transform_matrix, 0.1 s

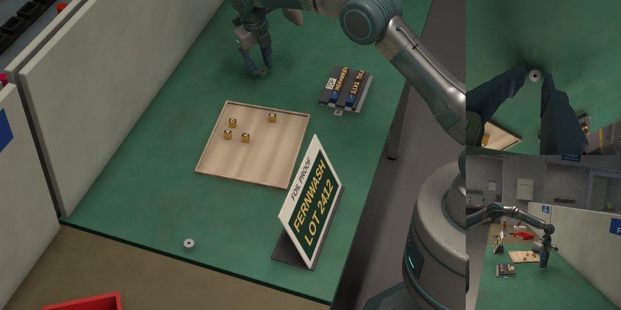R 518 -504 34, -21 -10 -97, -84 -49 23, 30. Base. Camera 547 1064 1225, 3 -71 -70, -100 -2 -3
matrix: 0.496 -0.843 -0.206 0.518 -0.868 -0.485 -0.105 -0.504 -0.012 0.231 -0.973 0.034; gripper: 0.030
base: 0.000 0.000 0.000

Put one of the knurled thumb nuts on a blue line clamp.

matrix: 0.495 -0.844 -0.206 0.516 -0.869 -0.484 -0.105 -0.506 -0.011 0.231 -0.973 0.025
